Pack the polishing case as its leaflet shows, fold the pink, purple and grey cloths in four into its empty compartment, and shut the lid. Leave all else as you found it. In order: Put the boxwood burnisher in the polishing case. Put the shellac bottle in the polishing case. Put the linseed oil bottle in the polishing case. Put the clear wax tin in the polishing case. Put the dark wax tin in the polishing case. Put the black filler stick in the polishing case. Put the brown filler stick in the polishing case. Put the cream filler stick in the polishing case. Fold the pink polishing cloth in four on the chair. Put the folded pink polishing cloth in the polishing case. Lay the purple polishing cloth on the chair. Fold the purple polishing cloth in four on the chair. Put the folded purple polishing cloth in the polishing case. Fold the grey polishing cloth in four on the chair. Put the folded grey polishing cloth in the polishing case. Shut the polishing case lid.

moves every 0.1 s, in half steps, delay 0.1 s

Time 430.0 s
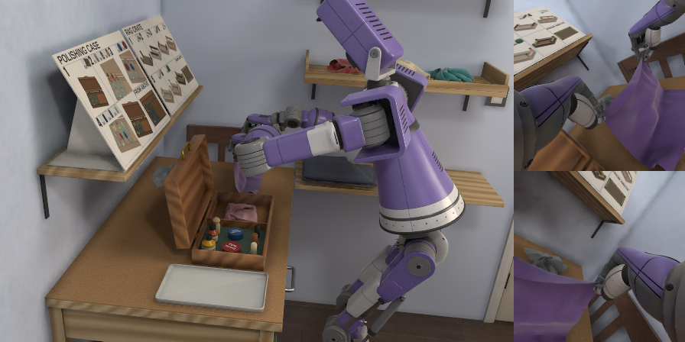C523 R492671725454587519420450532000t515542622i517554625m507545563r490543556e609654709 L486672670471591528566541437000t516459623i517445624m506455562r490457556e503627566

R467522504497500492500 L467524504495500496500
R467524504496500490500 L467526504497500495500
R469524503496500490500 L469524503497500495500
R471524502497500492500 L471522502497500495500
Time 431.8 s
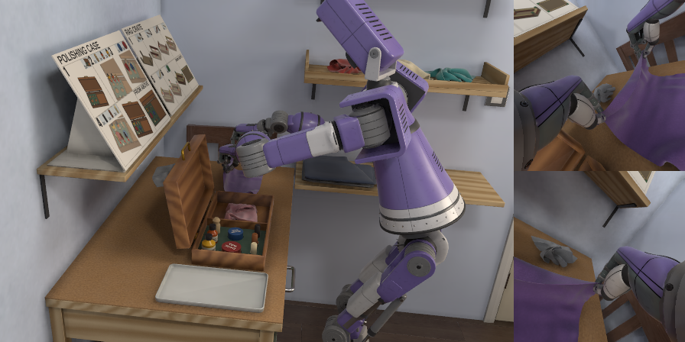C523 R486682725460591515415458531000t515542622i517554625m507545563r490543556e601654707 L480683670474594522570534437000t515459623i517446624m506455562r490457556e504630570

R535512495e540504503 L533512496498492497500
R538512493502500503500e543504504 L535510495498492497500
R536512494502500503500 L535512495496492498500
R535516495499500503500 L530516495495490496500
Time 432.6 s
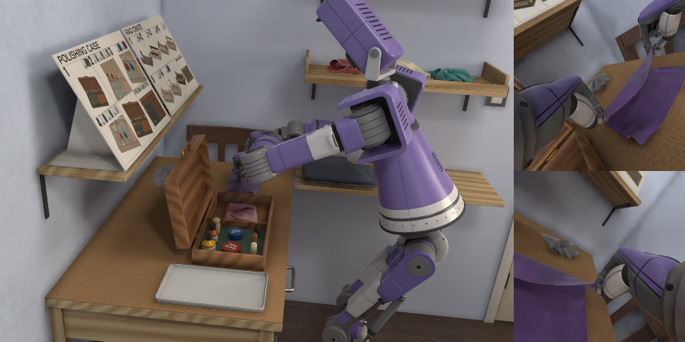C523 R500688722456589516417454530000t515542622i517554625m507545563r490543556e617657706 L494689668478596515580527446000t515459623i517446624m506455562r490457556e508637574

R532520494 L527518497497492495500e508508516
R528522496 L522520498496490493500
R525522499 L520520497495490492500
R524524497501500502500 L520522497495492492500
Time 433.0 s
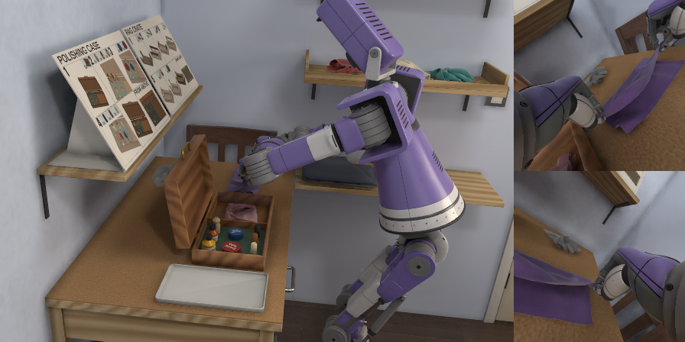C523 R507693721456588516417453530000t515542622i517554625m507545563r490543556e623658704 L499694667482598511584521451000t515459623i517446624m506455562r490457556e510639577

R524524497 L518520498496492493500
R522524498 L518520498496492493500
R521524499 L516522499495492492500
R513520499501500502500 L509520499495492492500
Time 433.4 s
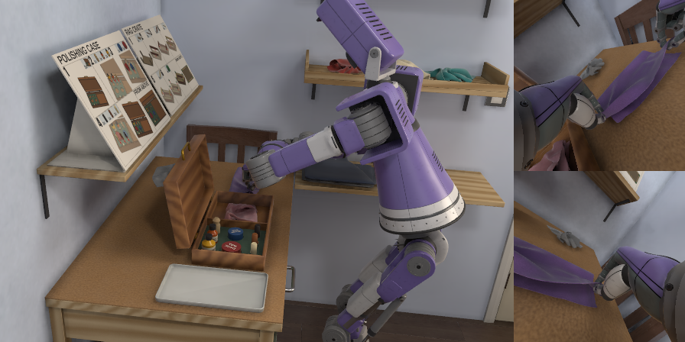C523 R512698721455588517418452530000t515542622i517554625m507545563r490543556e628659701 L503699666487599506588514455000t515459623i517446624m506455562r490457556e512642579

R506518499 L501518502496494490500
R499516498501500502500 L498516501496496490500
R497514499501500502500 L496514500496496493500
R497510499 L496510500497496495500
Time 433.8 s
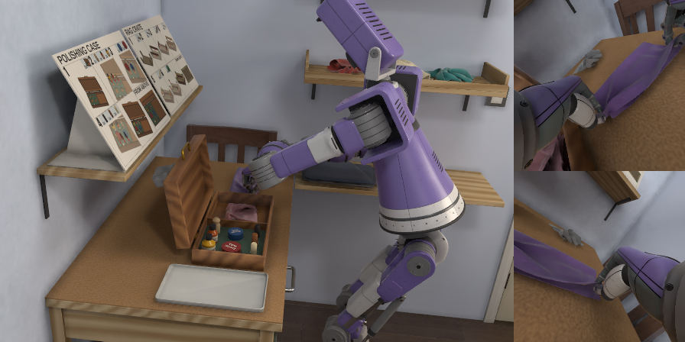C523 R512701720454587517418451529000t515542622i517554625m507545563r490543556e628662699 L503702666493600503591507459000t515459623i517446624m506455562r490457556e513643581

R498506501 L496508500500498496500
R498504501
L500502500499500498500
hold
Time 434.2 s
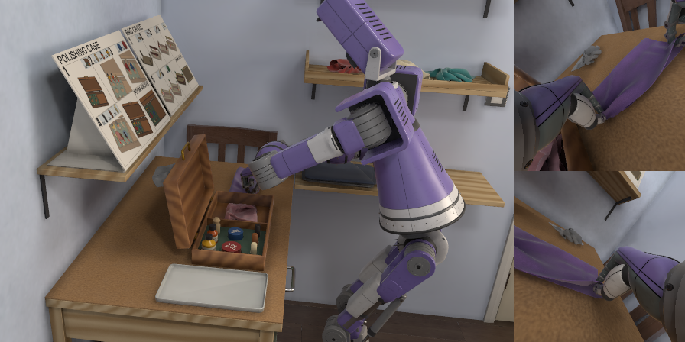C523 R512702721454587517418450529000t515542622i517554625m507545563r490543556e628662698 L503703666495600502591505459000t515459623i517446624m506455562r490457556e514643581

hold
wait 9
R503500501499500498500
R503500501498500497500 L500502500499500498500
R504500500499500494500 L500504500498500497500
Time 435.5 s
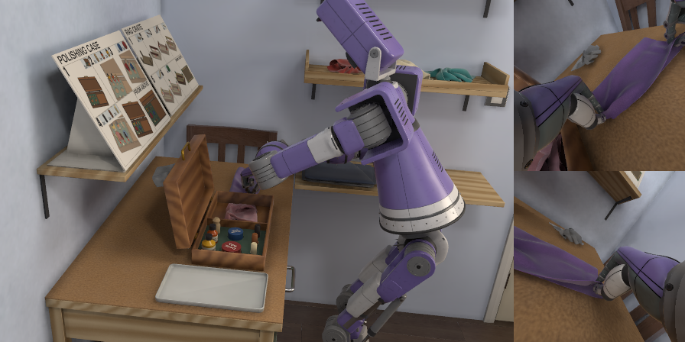C523 R512702721454587517418451530000t515542622i517554625m507545563r490543556e628661699 L503703666496600502591505459000t515459623i517446624m506455562r490457556e514643582

R503498498499500494500t501509497i502488495m500500502r500499502 L500504500499500494500
R502498499497500495500t500499500i500498499m500500504r500498506 L502504499499500494500i502514494
R502498499498500497500t500492502i499506501m500498508r500497507 L503502498t501487495i502513495
R504498500500500496500t500492502i499506501m499499508r500498507 L503502498t501488495i502512495
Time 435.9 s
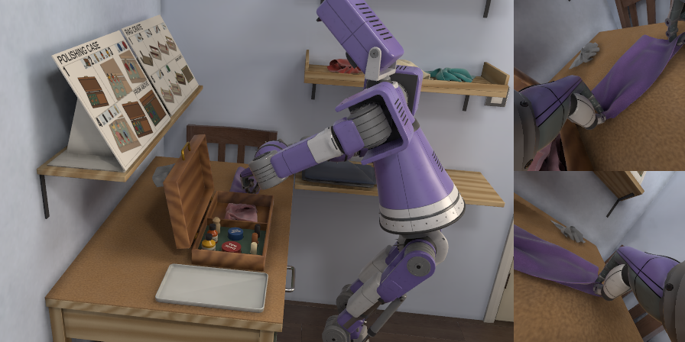C523 R513702720458589515416455531000t515540623i516555625m507544566r490541560e628660701 L503704666499600500591501459000t515459623i516446624m506455562r490457556e514643582

R504498500500500496500t500489502i499510501r500500505 L503500498t501492497i501508497m500500502r500501502e497494502
R503494498498500497500t500496500i500503500 L503500498t500501500i500499500m500501506r500501505
R503492498498500497500t500494500i499506500m500500502 L504500500t500508501i499493501m500503508r500502509
R503492498499500494500t500499500i499501500 L506502499m500501508r500502508
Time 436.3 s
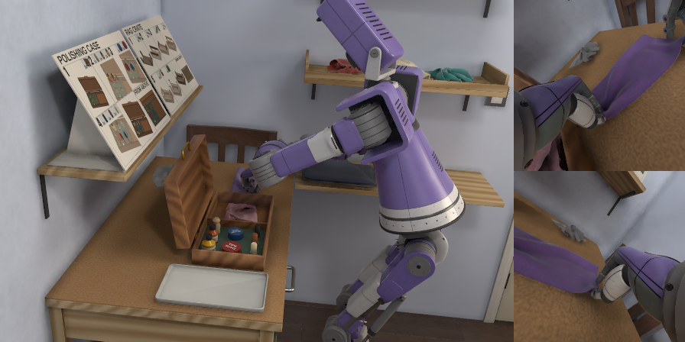C523 R514701720460591514415458531007t515531624i516562625m506544573r490540566e628658703 L504704666499600500591501459000t515461623i516444624m506456566r490458559e513643582

R502488499497502492500t500495500i499505500 L506500499t500511501i499491501r500501505
R502486499497506492500t500498500i500502500 L505500497t500505501i499496501m500499503
R502482499496506490500t500496500i500504500 L505498497t500506500i500494500m500500502
R502480499495506492500t500499500i500502500 L503498498t500502500i500498500
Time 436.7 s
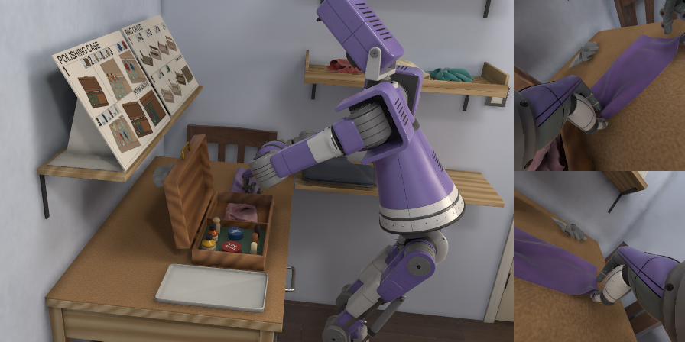C523 R514699720466593514414463534013t515527624i515566626m506544574r490540566e627656705 L505704665499600500591501459010t515471624i515436626m506456573r490460566e513643581

R502480499496506490500t500497500i500504500 L503496498t500506500i500494500
R499480498496506490500t500498500i500502500 L503494498t500502500i499498500
R497480499496508490500t500496500i500503500 L504488500t500506500i500494500
R494484499496508490500t500498500 L504486500500502500500t500502500i500498500
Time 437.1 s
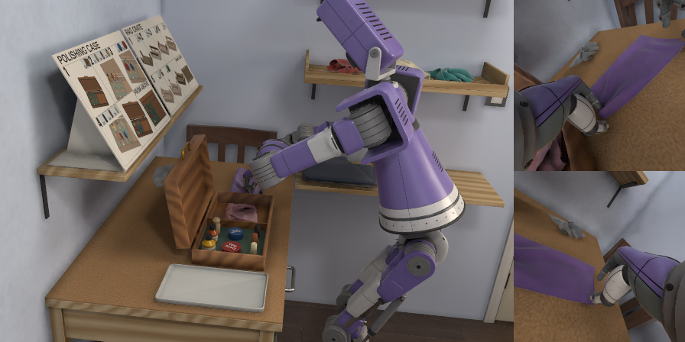C523 R515694719473595512413470539017t515524624i515569626m506544574r490540566e624655707 L506703665499600500591501459016t515475624i515431625m506457574r490460566e513643581

R492486498496514493500t500498500i499503500 L503480498501506502500t500504500i500496500
R492490498495520496500t500498500 L502472499500510504500
R493492500495524496500i500502500 L502466499500510504500
R490494499497528495500e466518483 L502462499501510502500t500502500i500498500
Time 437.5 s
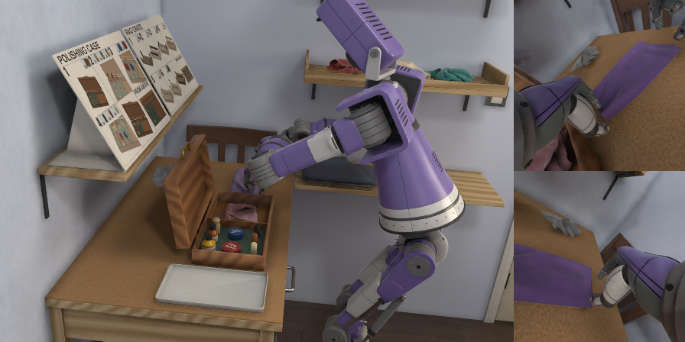C523 R514692719479597512417476551021t515522624i515572626m506544574r490540566e619658705 L507698665497600501589503455022t515479624i515427625m506457574r490460566e511641579

R488496500498528497500e462518481 L500462496501510502500
R486496500496528498500t501499500i500501500 L499464491502510503500
R486496500496526498500 L500468486502516503500
R486498500495526496500t500498500i500501500 L503476482504522502500e483478461
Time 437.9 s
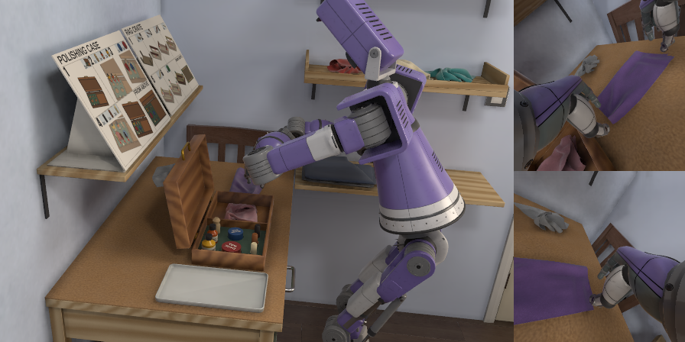C523 R511691719483598512429479568023t515521624i515574626m506544574r490540566e611662700 L507690663495600503585506448024t515480624i515426625m506457574r490460566e508637575

R486498500495528496500 L501480476504524502500e483476454
R486498500498528497500i500501500 L501482471505526504500
R483496499498526497500 L503482470505526504500
R483498499495526496500t500499500i500501500 L503482470504526502500
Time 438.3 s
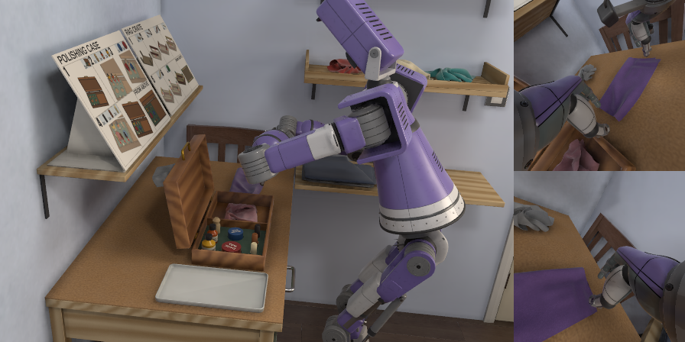C523 R508690719488599512444483581025t515519624i515575626m506543574r490540566e601664695 L507685658493600507574510433024t515481624i515426625m506457574r490460566e505633564

R486498500495528496500 L501484471504526502500
R486498500498528497500t500499500i500501500 L501484471504524502500
R484498501498528497500t500499500 L500482469505524504500
R487498501496526498500t500499500i500501500 L500482469505524504500
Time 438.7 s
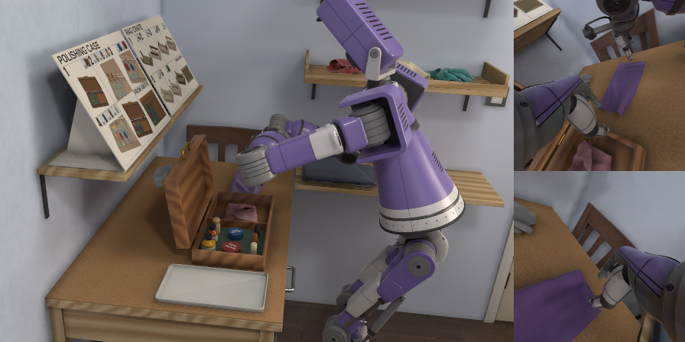C523 R505690719493599511462487592026t515518624i515576626m506543574r490540566e590664690 L507681652492599511559514421024t515481624i515426625m506457574r490460566e504628552

R487496501496526498500t500499500 L503484470504526502500
R484498501495526496500t500499500i500501500 L503484470504526502500e500468451
R484498501497526495500t500499500 L501484471506524501500e502466454
R486498500498524497500 L500484474506522501500
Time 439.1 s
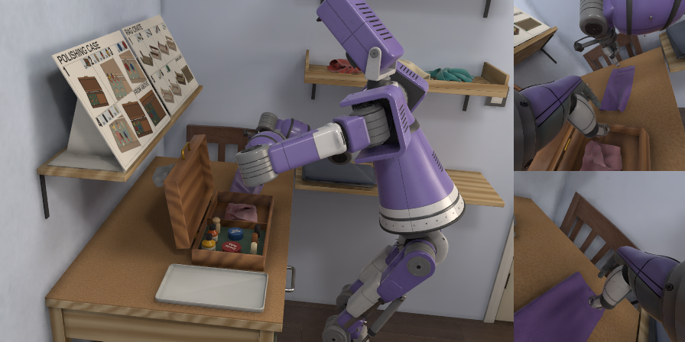C523 R502689720497600508481491598028t515517624i515576626m506543574r490540566e580662686 L507678645492598516542518411024t515481624i515426625m506457574r490460566e504622541

R490498499497518499500 L500488481504516502500
R496500500499512498500 L500494488501510502500
L500498496500506500500
L499500498
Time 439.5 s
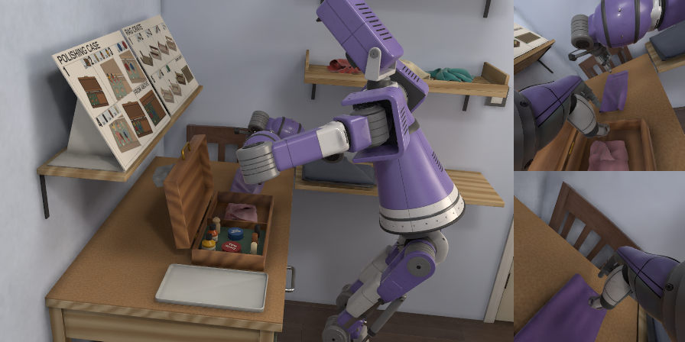C523 R500689719500600507493493599028t515517624i515577626m506543574r490540566e576661685 L507675642493598519532521408024t515481624i515426625m506457574r490460566e505619537

R500500500500500500500
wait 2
R497506499498502501500
R496516498498506501500
R494532494497512499500
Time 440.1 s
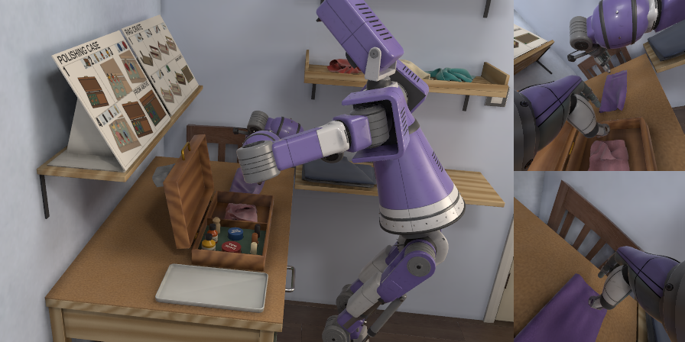C523 R500690719499600507494493600028t515517624i515577626m506543574r490540566e575661684 L507675642493598519532521407024t515481624i515426625m506457574r490460566e505619537

R490542492497518499500t500502500i500498500
R489542493497516499500t500501500i499499500
R487538494498512501500
R487530499498506501500
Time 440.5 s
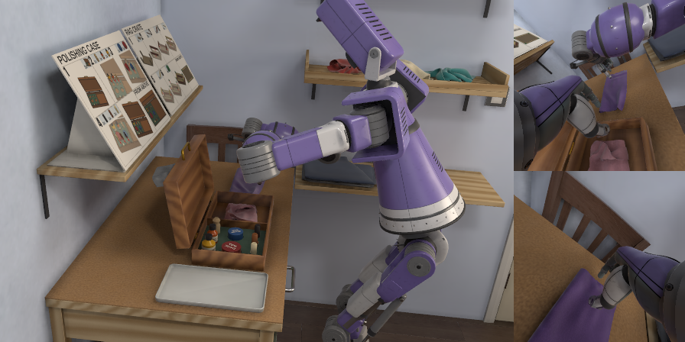C523 R498699718501600505505495600027t515518624i515576626m506543574r490540566e571660680 L507675642493598519532521407024t515481624i515426625m506457574r490460566e505619537

R486522500
R482514502
R479506501
R475502501
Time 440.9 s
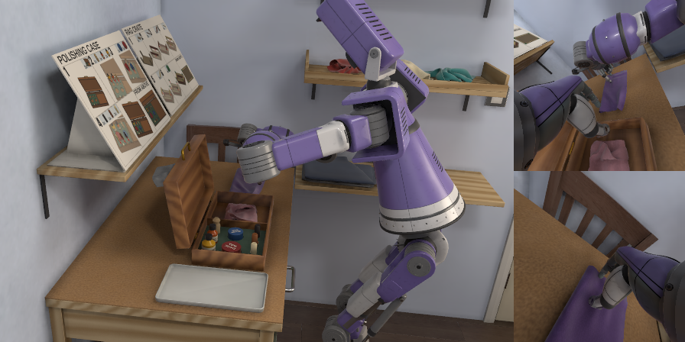C523 R494703718500600504507496600027t515518624i515576626m506543574r490540566e567657678 L507675642493598519532521407024t515481624i515426625m506457574r490460566e505619537

R473500503
R478498502
R482496502
R488488503
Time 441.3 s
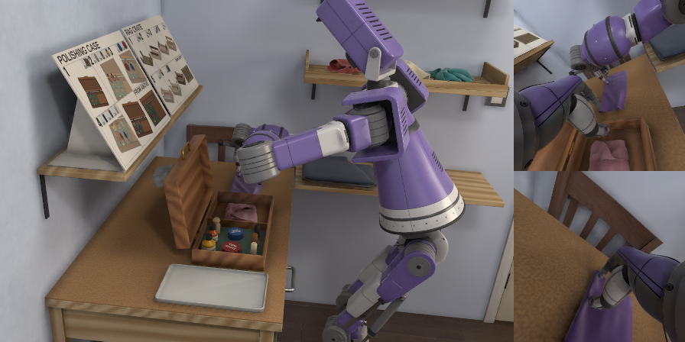C523 R489703719501600504507496600027t515518624i515576626m506543574r490540566e562653677 L507675642493598519532521407024t515481624i515426625m506457574r490460566e505619537

R494480506
R506480506
R520486506
R532494506497502499500
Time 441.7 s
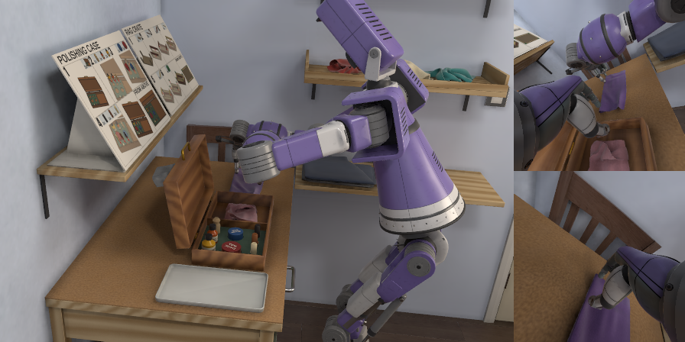C523 R489699720500600504507496600027t515518624i515576626m506543574r490540566e563654679 L507675642493598519532521407024t515481624i515426625m506457574r490460566e505619537

R541502505e537524517
R544506506497502499500
R540508503496502500500
R532510501
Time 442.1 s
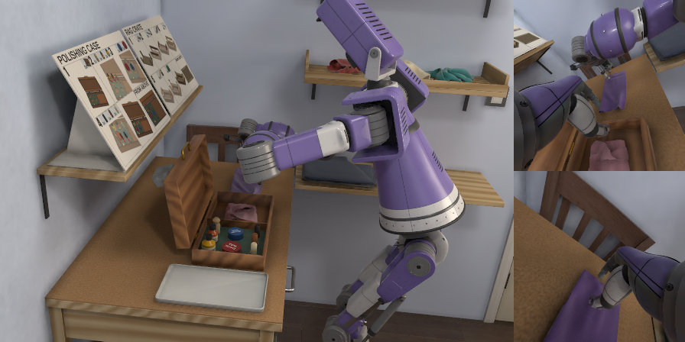C523 R497699721500600502508498600027t515518624i515576626m506543574r490540566e571659682 L507675642493598519532521407024t515481624i515426625m506457574r490460566e505619537

R522514501497502499500
R513512501499504498500
R507508500
hold
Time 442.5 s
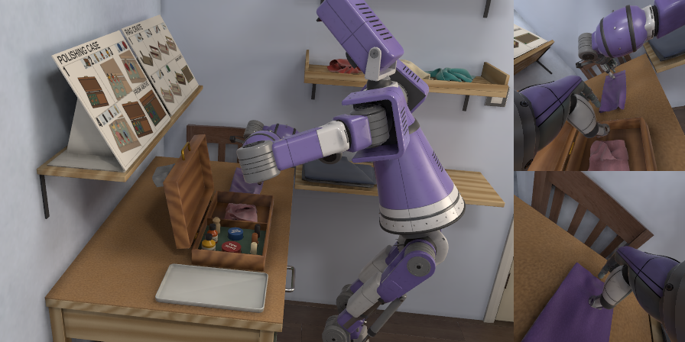C523 R502702721500600501510499599027t515518624i515576626m506543574r490540566e574661682 L507675642493598519532521407024t515481624i515426625m506457574r490460566e505619537

R502502499
hold
hold
R496506500498500501500
R492514503
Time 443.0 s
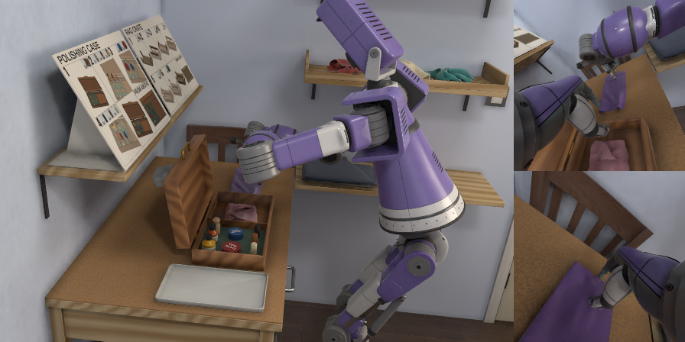C523 R502702720500600501510499599027t515518624i515576626m506543574r490540566e574661681 L507675642493598519532521407024t515481624i515426625m506457574r490460566e505619537

R494516501498500501500
R498512501
R500512500i501500500 L500500500
Rt501502500i501498500
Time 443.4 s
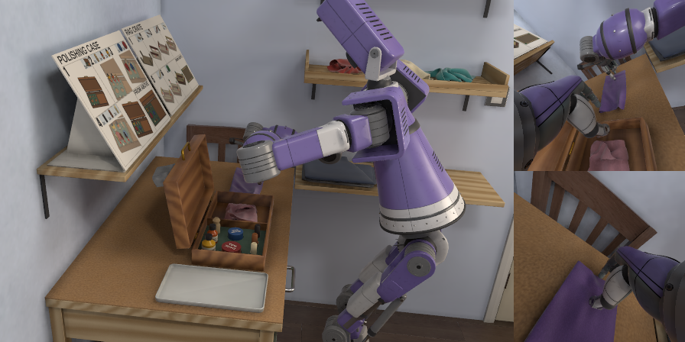C523 R501704721499600500510500599027t514517624i514576625m506543574r490540566e573661681 L507675642493598520532521407024t515481624i515426625m506457574r490460566e505619537

R501512497t502507499i502492499m500500499r500500499
R500512496t502515497i502484497m500500497r500500497
R499512494t503521496i503478495
R500512493t502518496m500500497r500500497
R502510496t502515497i501489497m500500497r500500497
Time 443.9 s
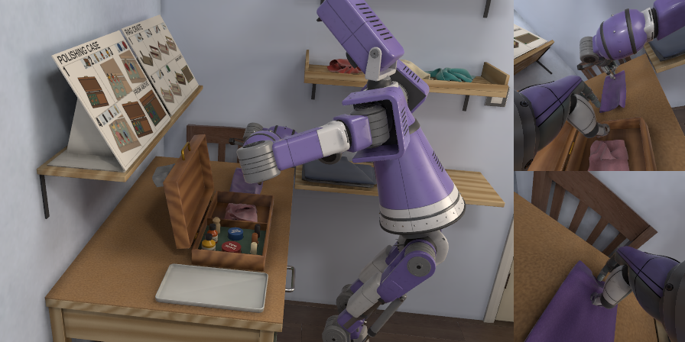C523 R501704720499600499510501599006t514530622i517558622m506543571r490540563e573661681 L507675642493598519532521407024t515481624i515426625m506457574r490460566e505619537

R502508499t502511498i501494499m500500497
R501506497m500500497r500500497
R502506496499500498500t501507499i501494499m500500497
R501508494t501504500i500496500m500500497r500501497
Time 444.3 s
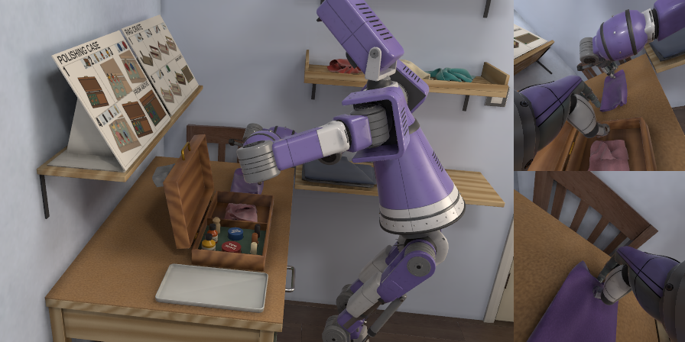C523 R501705719499600499510501599000t516538621i518555622m506543568r490541560e573661680 L507675642493598519532521407024t515481624i515426625m506457574r490460566e505619537

R501508494t500502500i499497500m500500497
R503508493t500500501i499498500m500500497r500501498
R502508492m500501498r500501498
R502508492t500499501i500499500r500501499
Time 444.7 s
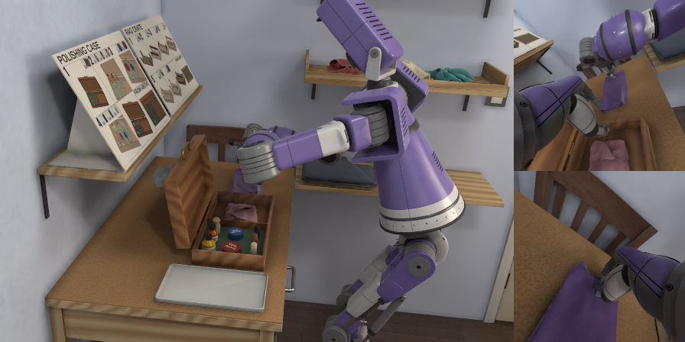C523 R500704719499600499510501599000t515539622i516556623m506544564r490542557e573661680 L507675642493598519532521407024t515481624i515426625m506457574r490460566e505619537

R502510492497500499500t500500501i500497500m500501501r500500501
R502510492t501506498i501491497m500500502
R503510489t502511496i503485495m500500501r500500501
R503510489t502512496i503484494m500500499r500501499
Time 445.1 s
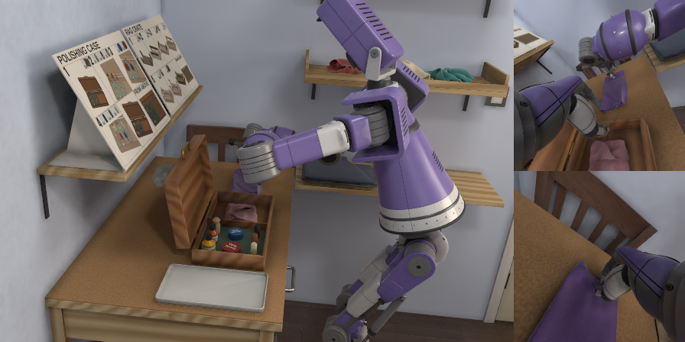C523 R500704718499600499510501599000t515540622i516556624m506544565r490542557e573661680 L507675642493598519532521407024t515481624i515426625m506457574r490460566e505619537

R501510490t502512496
R501510490i502484493
R501510490t501513495
R501510490m500501499
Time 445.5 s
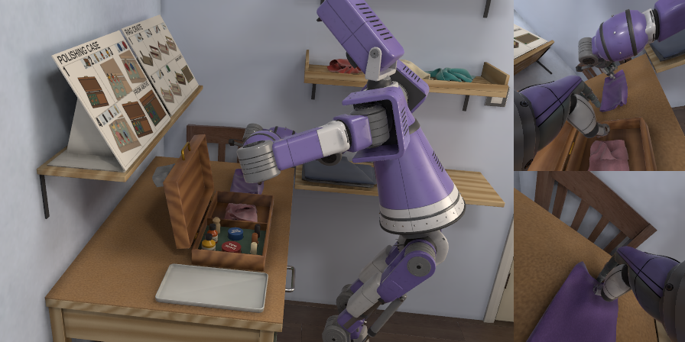C523 R500704717499600499510501599000t515540622i516556624m507544563r490543556e573662679 L507675642493598519532521407024t515481624i515426625m506457574r490460566e505619537

R501510490t502513495
hold
hold
hold
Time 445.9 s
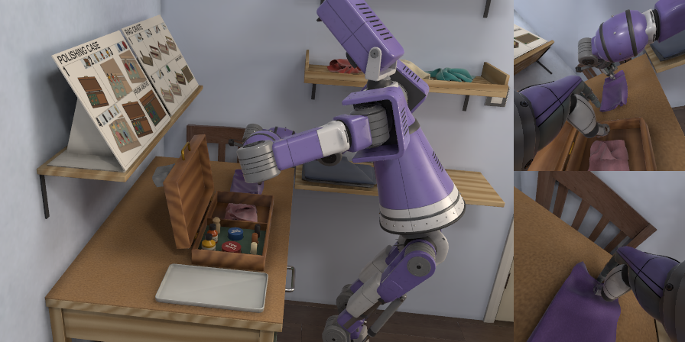C523 R500704716499600499510501599000t515541622i516556624m507545562r490543556e573662679 L507675642493598519532521407024t515481624i515426625m506457574r490460566e505619537

R501508494
R501502494
R502494496
R502486499502500499500r500500499
R501478502
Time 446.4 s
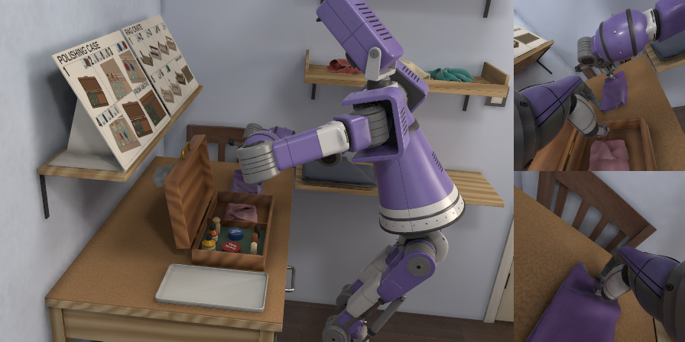C523 R501703716500600499510501599000t515540622i516555624m507545562r490543556e573662679 L507675642493598519532521407024t515481624i515426625m506457574r490460566e505619537

R499476503
R500472500503498501500
R500468496504496500500
R500466493506496499500
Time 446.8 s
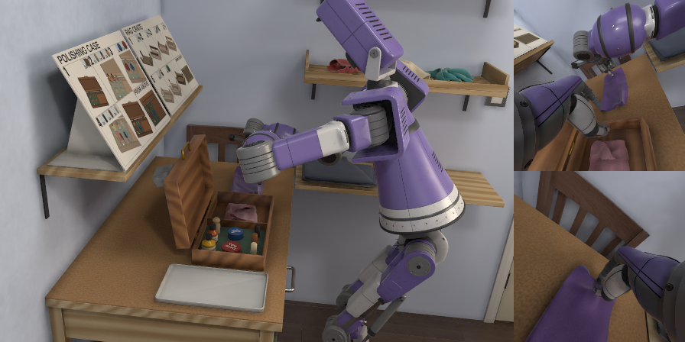C523 R501696715500600501509499600000t515540622i516555624m507545562r490543555e573661680 L507675642493598519532521407024t515481624i515426625m506457574r490460566e505619537

R499464491506494499500
R498464489506494499500
R499466491506494499500
R499474494504496500500
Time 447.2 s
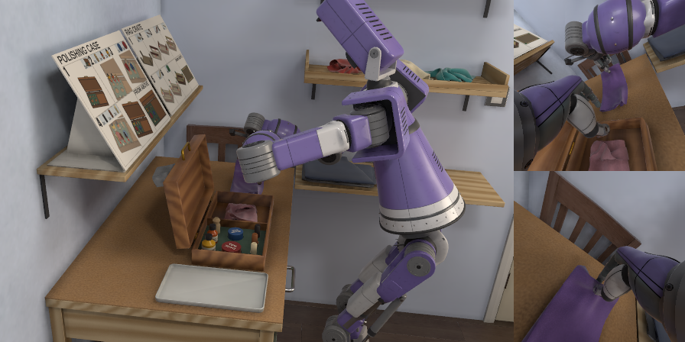C523 R500688714501600506504494600000t515540622i516555624m507545562r490543555e573661680 L507675642493598519532521407024t515481624i515426625m506457574r490460566e505619537

R501486497503498501500e501496509
R499494498
R500498500
hold
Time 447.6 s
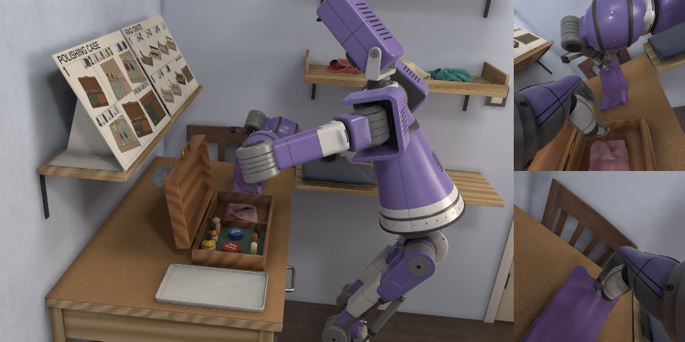C523 R500686713500600507504493600000t515540622i516555624m507545562r490543555e573660681 L507675642493598519532521407024t515481624i515426625m506457574r490460566e505619537

hold
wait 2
R499494498500496500500 L499498491
R499488494503492501500 L497496480
R498478489508486502500 L497494464
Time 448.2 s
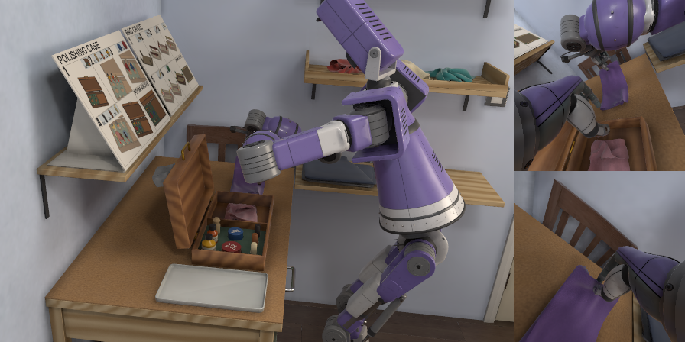C523 R500685713500600508501492600000t515540622i516555624m507545562r490543555e573660682 L507675640493598520532521407024t515481624i515426625m506457574r490460566e506618535

R498472485511480503500 L494492449500498500500
R497466480511476503500 L493488440
R497466480511476503500 L493488440
R496464482512476504500 L493488440
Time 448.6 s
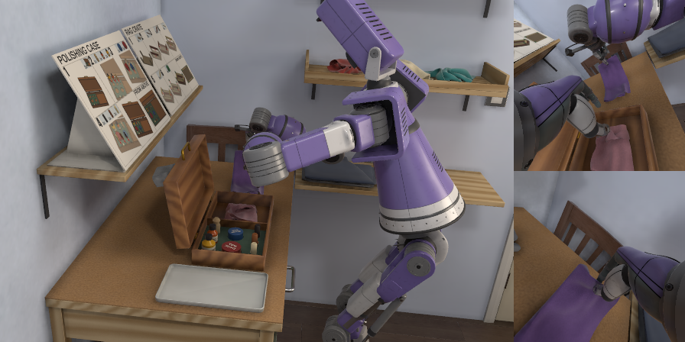C523 R499678709496599516485483597000t515541622i516555624m507545562r490543555e576661683 L505672628493598520533521408024t515481624i515425625m506457574r490460566e511614523

R496464482512476504500 L492488439499498498500
R496464482511476503500 L492488439
R496464482511476503500 L493490440
R497464483514478503500 L493490440
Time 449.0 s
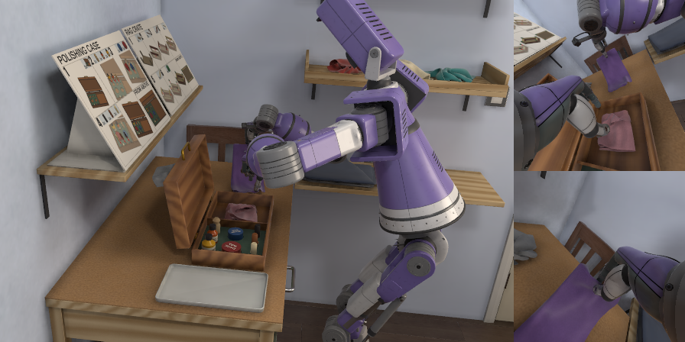C523 R498670705490597524468474591000t515541622i516555624m507545562r490543555e579661686 L504670615493598519534521408024t515481624i515425625m506457574r490460566e519609510

R497466480514476503500 L492488439500498500500
R496466479509476504500e508494521 L493488440
R493464478510476505500 L493488440
R492462476510476508500 L493488440
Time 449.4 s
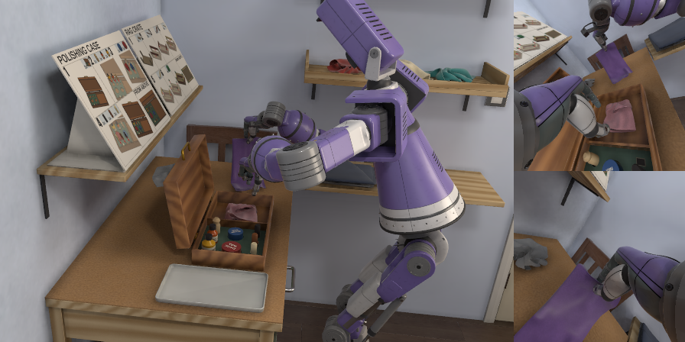C523 R497662701482593531453464581000t515541622i516555624m507545562r490543555e581660690 L502667601493598520534521408024t515481624i515425625m506457574r490460566e531605500

R493462474508476509500 L493490440500498500500
R493462474507476507500 L491490440
R493462474508476509500 L490488438
R493464474508476509500 L492488439
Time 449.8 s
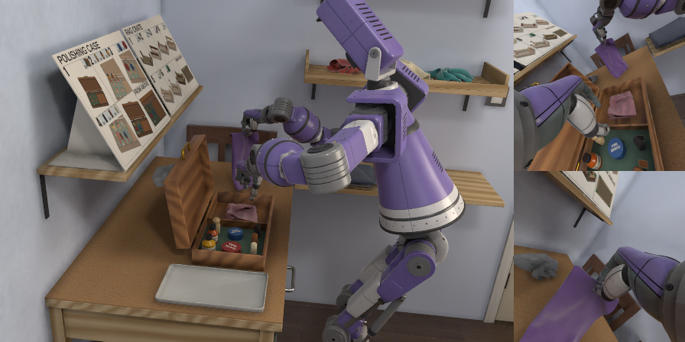C523 R495653695470590532442456569000t515541622i516555624m507545562r490543555e582660692 L500664588492598520535521409024t515481624i515425625m506457574r490460566e543603492

R492464472508476509500 L492488439497498499500
R490462473508476509500 L492488439e553498479
R491464475510476508500e503488520 L493490440e552504484
R493464474508476509500 L493490443500500500500
